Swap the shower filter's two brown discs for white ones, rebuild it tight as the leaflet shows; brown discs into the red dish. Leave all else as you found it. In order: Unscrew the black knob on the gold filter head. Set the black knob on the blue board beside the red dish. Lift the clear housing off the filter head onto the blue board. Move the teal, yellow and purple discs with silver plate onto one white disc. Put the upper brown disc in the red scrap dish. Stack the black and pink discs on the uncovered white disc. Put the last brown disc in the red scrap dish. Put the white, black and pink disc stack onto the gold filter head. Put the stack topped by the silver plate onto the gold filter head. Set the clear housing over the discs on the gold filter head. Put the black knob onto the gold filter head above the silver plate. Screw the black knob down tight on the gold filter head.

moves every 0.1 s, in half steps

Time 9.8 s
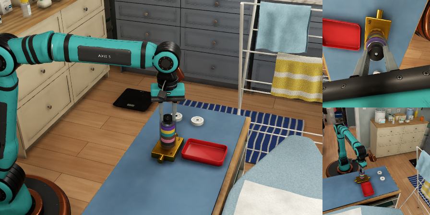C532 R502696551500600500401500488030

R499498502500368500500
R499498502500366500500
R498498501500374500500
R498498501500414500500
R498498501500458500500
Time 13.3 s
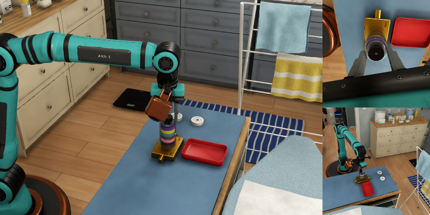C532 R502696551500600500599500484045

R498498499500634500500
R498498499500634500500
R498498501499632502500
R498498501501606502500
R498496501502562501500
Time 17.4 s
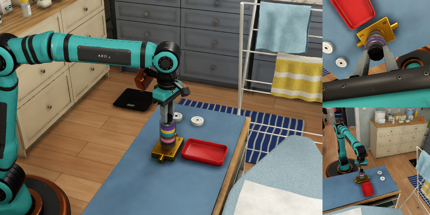C532 R502696551500600500442500418031

hold
hold
hold
R500498500500500500515
hold
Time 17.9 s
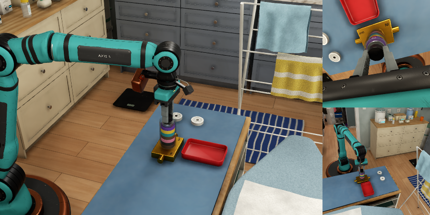C532 R502696551500600500458500409036

hold
hold
R498496501500510500500
R498496501500548500500
R498498501500592500500
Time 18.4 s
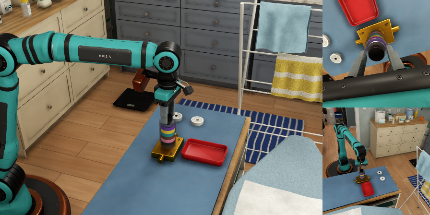C532 R502696551500600500450500413046

R498498501500622500500
R498498499500632500500
R498498499500632500500
R498498499501632498500
R498496501499632498500
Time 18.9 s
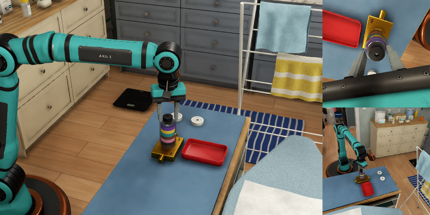C532 R502696551500600500400500495046

R498496501498634499500
R498498501500634500500
R498498499500634500500
R498498499501632498500
R498496501501632498500
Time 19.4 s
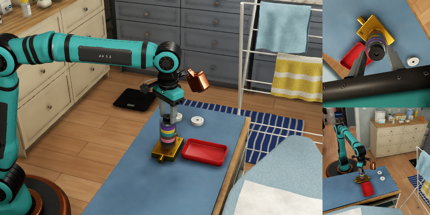C532 R502696551500600500437499578046

R498498501500632500500
R498498501500632500500
R498498499498632499500
R498498501498632499500
R498496501498634499500
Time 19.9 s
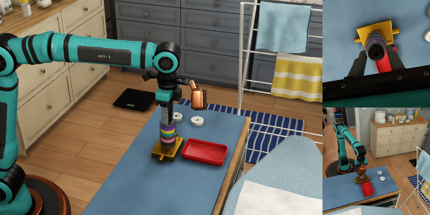C532 R502696551500600501536499593046

R499498502500634500500
R498498501500632500500
R498498501499632502500
R498498499499632502500
R500498500500634500500
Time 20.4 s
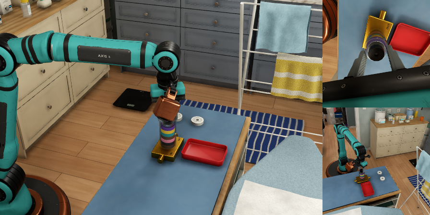C532 R502696551500600500599500516046

R498498499500632500500
R498496501500632500500
R498496501502632501500
R499498502502626501500
R498498499502586501500
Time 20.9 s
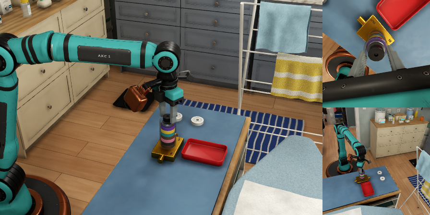C532 R502696551501600500555500417046

R498498499499542502500
hold
hold
hold
R498498501501500498460
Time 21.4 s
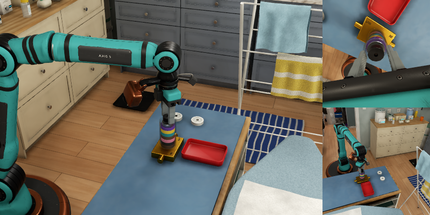C532 R502696551500600500539500408046

R498498501501500498460
R498496501500500500460
hold
R498496499500492500500
R498496499500452500500
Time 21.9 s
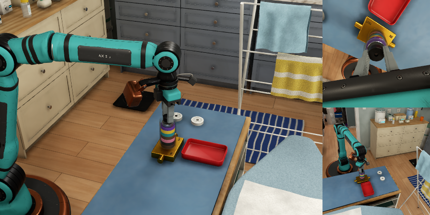C532 R502696551500600500540500408031

R498496499500408500500
R498496499500378500500
R498496499500370500500
R498496499500368500500
R498496499500366500500
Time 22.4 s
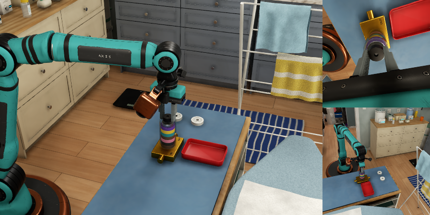C532 R502696551500600500596500470031

R498496499500366500500
R498496499500368500500
R500496500500368500500
R500496500500368500500
R500496500500366500500
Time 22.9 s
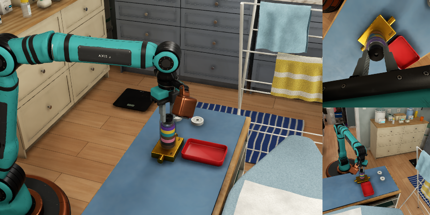C532 R502696551500600500580500560031

R498496499501366498500
R498496499501366498500
R500496500501368498500
R500496500500368500500
R500496500501368498500
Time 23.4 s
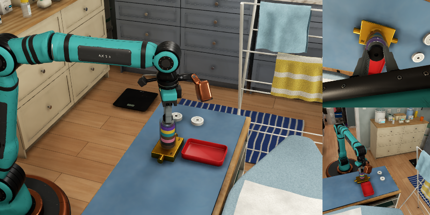C532 R502696551500600500478500597031

R500496500501366498500
R500496500500366500500
R499496502500368500500
R499496502500368500500
R499496502500368500500
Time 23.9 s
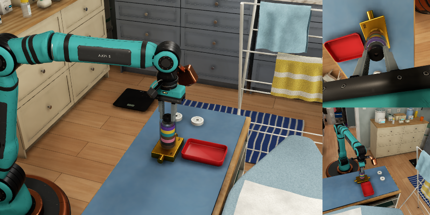C532 R502696551500600500404500530031

R499496502502366501500
R498496501502366501500
R498496501500366500500
R498496501500368500500
R498496501500376500500
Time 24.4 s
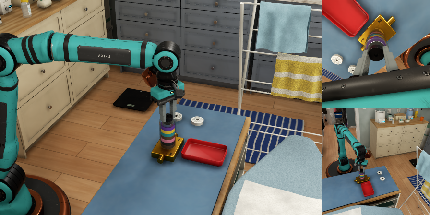C532 R502696551500600500420500440031

R498496501500414500500
R498496501500458500500
hold
hold
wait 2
R498496501500500500515
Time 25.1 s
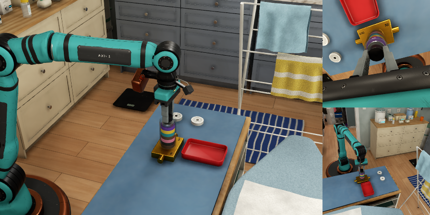C532 R502696551500600500457500409031

hold
hold
hold
R500498500500508500500
R498498499500546500500
